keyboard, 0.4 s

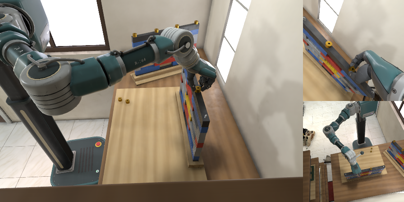R 153 445 525, -2 100 0, 96 2 29, 14, tips 15 34 123, 23 63 125, 6 64 124, -10 41 58, -22 41 53. Base. Camera 743, -1 70 72, 100 2 0

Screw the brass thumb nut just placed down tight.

> w1 e44 x14 ring 0 1 -2 little 0 1 -1
